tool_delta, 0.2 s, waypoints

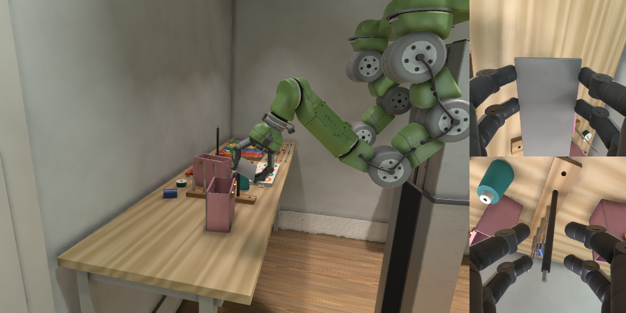R 106 264 1185, -47 88 6, 9 12 -99, 32, tips 18 -24 146, 18 24 146, -18 24 146, -18 -24 146. L 39 253 825, -47 88 7, -87 -47 13, 55, tips 18 35 146, 18 -36 146, -18 -35 146, -18 35 146. Base. Camera 487, 1 25 97, 100 -2 0

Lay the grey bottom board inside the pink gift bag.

R490511495492503504495t500502500i500497500m500498500r500503500 L489506507505492497485t500487497i500520496m500520496r500481496 B500500500
